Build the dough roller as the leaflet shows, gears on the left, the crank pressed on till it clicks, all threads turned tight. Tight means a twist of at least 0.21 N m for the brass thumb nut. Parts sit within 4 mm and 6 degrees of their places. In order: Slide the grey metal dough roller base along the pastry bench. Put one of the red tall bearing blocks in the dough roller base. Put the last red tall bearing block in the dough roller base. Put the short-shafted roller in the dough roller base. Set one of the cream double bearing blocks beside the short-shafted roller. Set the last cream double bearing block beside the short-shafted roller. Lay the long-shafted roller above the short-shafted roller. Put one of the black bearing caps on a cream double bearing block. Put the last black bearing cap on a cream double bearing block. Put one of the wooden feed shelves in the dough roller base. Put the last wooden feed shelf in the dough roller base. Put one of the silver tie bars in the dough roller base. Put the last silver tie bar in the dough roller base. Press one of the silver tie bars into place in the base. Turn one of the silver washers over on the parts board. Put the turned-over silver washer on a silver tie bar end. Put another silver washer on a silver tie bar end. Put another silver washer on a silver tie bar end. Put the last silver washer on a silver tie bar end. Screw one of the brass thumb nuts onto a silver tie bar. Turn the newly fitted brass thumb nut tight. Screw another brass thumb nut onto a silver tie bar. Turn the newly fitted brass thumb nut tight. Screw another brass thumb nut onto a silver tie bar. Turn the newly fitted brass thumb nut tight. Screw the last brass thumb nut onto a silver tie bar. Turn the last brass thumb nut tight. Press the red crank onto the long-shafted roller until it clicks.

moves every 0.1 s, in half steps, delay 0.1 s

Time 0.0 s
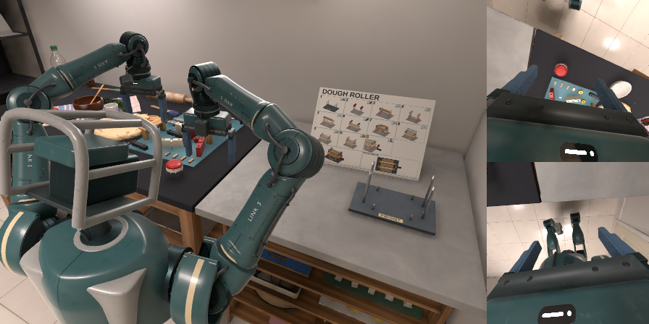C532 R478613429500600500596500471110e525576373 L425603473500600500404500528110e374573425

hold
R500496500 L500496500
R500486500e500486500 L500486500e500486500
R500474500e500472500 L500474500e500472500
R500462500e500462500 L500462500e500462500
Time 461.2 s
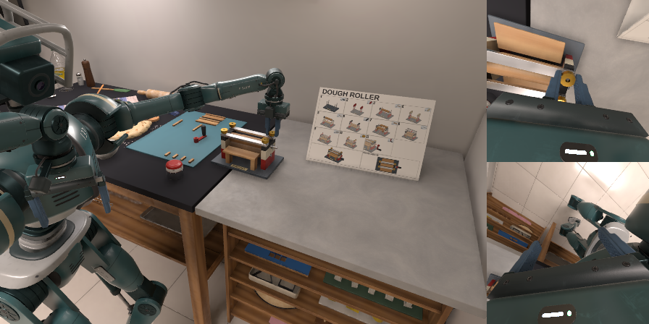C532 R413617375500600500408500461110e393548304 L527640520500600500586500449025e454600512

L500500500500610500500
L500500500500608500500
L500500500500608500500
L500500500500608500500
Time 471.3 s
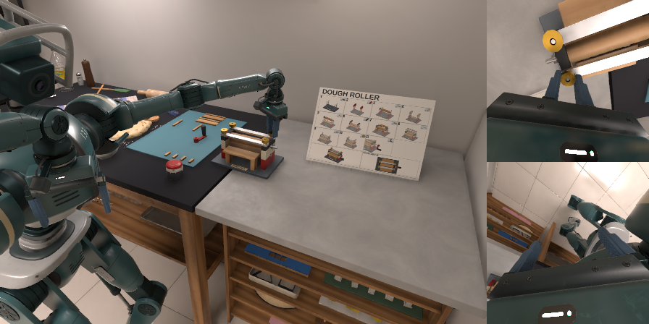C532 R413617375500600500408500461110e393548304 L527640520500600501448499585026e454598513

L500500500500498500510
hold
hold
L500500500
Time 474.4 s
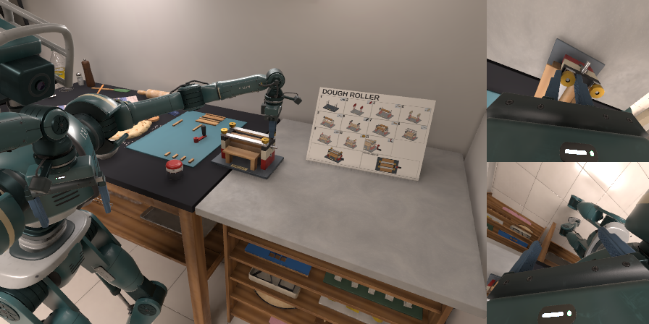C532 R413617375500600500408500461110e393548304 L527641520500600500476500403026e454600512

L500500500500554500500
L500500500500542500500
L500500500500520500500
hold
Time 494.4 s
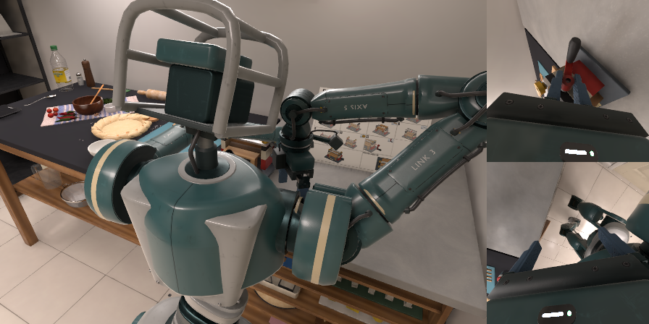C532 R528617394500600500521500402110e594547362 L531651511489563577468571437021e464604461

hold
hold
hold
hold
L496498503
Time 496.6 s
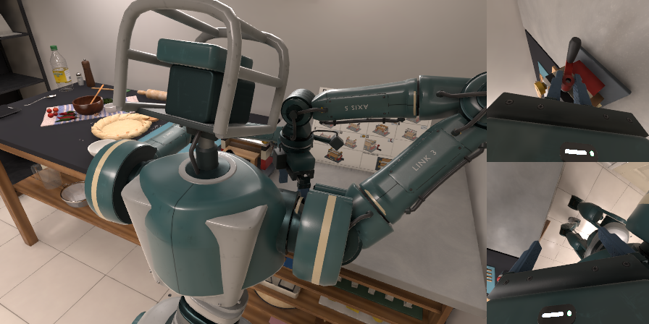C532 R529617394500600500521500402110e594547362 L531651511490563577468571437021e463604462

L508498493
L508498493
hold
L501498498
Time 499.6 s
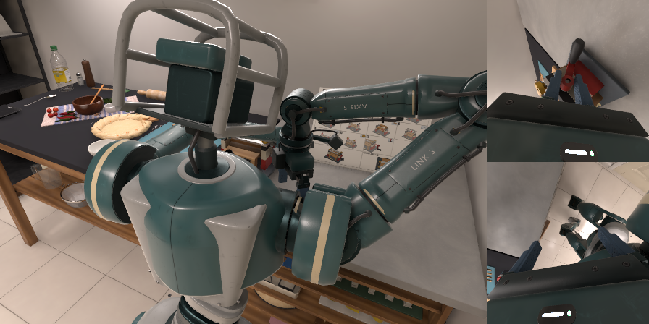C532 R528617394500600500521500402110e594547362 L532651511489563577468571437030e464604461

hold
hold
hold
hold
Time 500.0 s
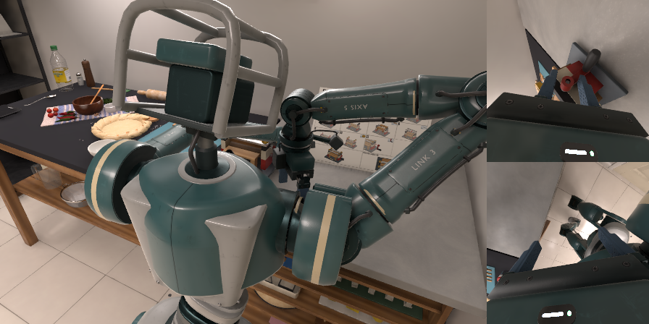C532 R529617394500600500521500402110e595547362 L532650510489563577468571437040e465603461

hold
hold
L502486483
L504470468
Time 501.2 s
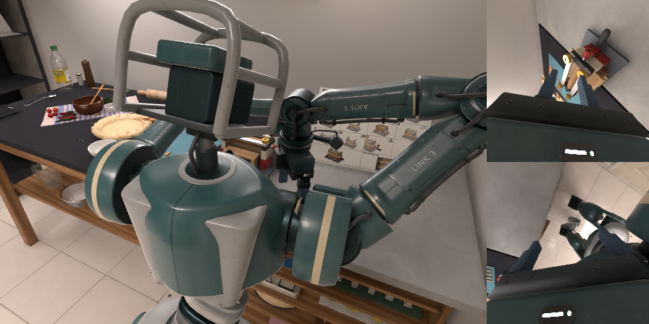C532 R529617394500600500521500402110e595548362 L528622498489563577468571437040e460589461

L439466435e451414485
L444470440e458416477
L456478456e469432477
L471486470e479452480
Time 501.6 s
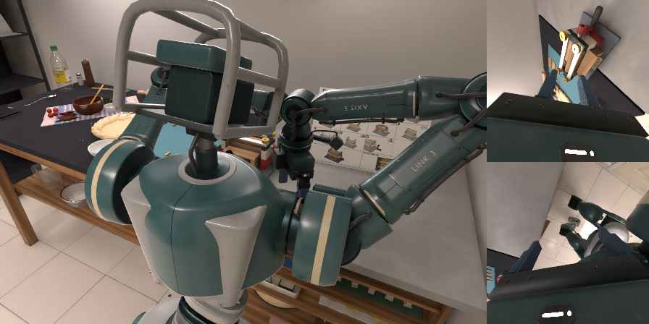C532 R529617394500600500521500402110e595548362 L515614485489563577468571438040e449571459

L485494485e491474488
hold
hold
hold
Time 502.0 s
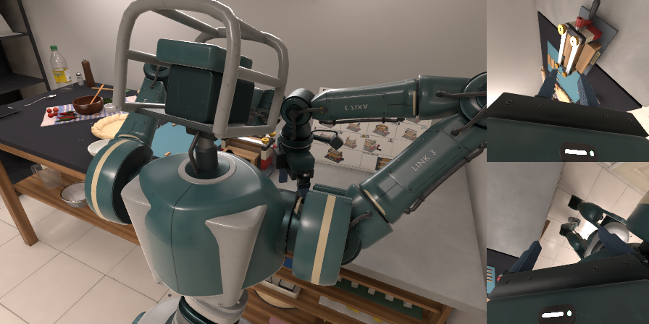C532 R529617394500600500521500402110e595547362 L513612483489563577468571437040e447564456

hold
hold
hold
hold
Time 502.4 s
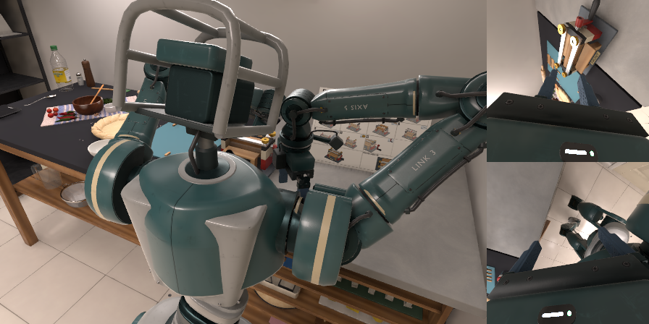C532 R529617394500600500521500402110e595547362 L513613483489563577468571437040e447564456

hold
hold
hold
hold
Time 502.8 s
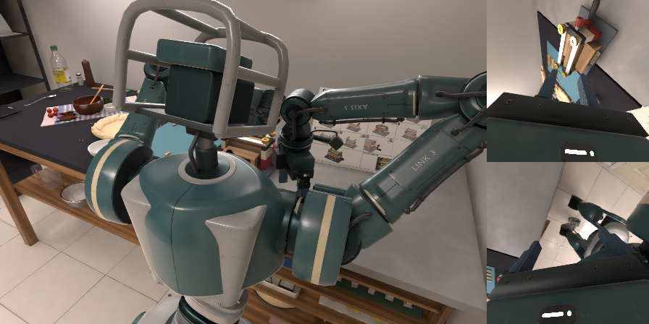C532 R529617394500600500521500402110e595547362 L513613483489563577468571437040e447564456

done
